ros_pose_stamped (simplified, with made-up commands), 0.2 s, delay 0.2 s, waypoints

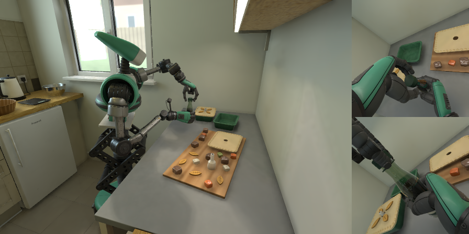R 490 -14 112, 68 71 -17, 72 -69 1, 0, tips 15 41 121, 21 52 123, 4 48 122, -12 51 122, -27 61 108. L 460 -48 223, -1 0 -100, -100 -6 1, 39, tips 15 -20 124, 24 -73 126, 6 -74 125, -10 -40 65, -22 -39 59. Base. Camera 255 -1169 540, 9 93 -36, 100 -10 0
right_pose: {position: {x: 0.4897, y: -0.0141, z: 0.1123}, orientation: {x: -0.702, y: -0.301, z: -0.594, w: 0.250}}
right_gripper: {position: 0.0000}
right_thumb: {thumb_x: 0.0153, thumb_y: 0.0409, thumb_z: 0.1211}
right_index: {index_x: 0.0211, index_y: 0.0518, index_z: 0.1229}
right_middle: {middle_x: 0.0044, middle_y: 0.0477, middle_z: 0.1220}
right_ring: {ring_x: -0.0122, ring_y: 0.0507, ring_z: 0.1219}
right_little: {little_x: -0.0272, little_y: 0.0608, little_z: 0.1083}
left_pose: {position: {x: 0.4597, y: -0.0485, z: 0.2229}, orientation: {x: 0.728, y: -0.686, z: -0.004, w: 0.002}}
left_gripper: {position: 0.0387}
left_thumb: {thumb_x: 0.0150, thumb_y: -0.0198, thumb_z: 0.1243}
left_index: {index_x: 0.0239, index_y: -0.0732, index_z: 0.1256}
left_middle: {middle_x: 0.0062, middle_y: -0.0737, middle_z: 0.1250}
left_ring: {ring_x: -0.0097, ring_y: -0.0404, ring_z: 0.0651}
left_little: {little_x: -0.0217, little_y: -0.0394, little_z: 0.0586}
base: {forward: 0.0000, left: 0.0000, turn_left: 0.000}

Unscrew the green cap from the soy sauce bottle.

right_pose: {position: {x: 0.4899, y: -0.0135, z: 0.1128}, orientation: {x: -0.703, y: -0.303, z: -0.593, w: 0.248}}
right_thumb: {thumb_x: 0.0155, thumb_y: 0.0579, thumb_z: 0.1142}
right_index: {index_x: 0.0204, index_y: 0.0427, index_z: 0.1190}
right_middle: {middle_x: 0.0048, middle_y: 0.0462, middle_z: 0.1204}
right_little: {little_x: -0.0265, little_y: 0.0589, little_z: 0.1086}
left_pose: {position: {x: 0.4607, y: -0.0451, z: 0.2225}, orientation: {x: 0.576, y: -0.817, z: -0.001, w: 0.003}}
left_gripper: {position: 0.0386}
left_thumb: {thumb_x: 0.0157, thumb_y: -0.0200, thumb_z: 0.1243}
left_index: {index_x: 0.0239, index_y: -0.0736, index_z: 0.1248}
left_middle: {middle_x: 0.0064, middle_y: -0.0744, middle_z: 0.1253}
left_ring: {ring_x: -0.0097, ring_y: -0.0404, ring_z: 0.0658}
left_little: {little_x: -0.0216, little_y: -0.0393, little_z: 0.0585}
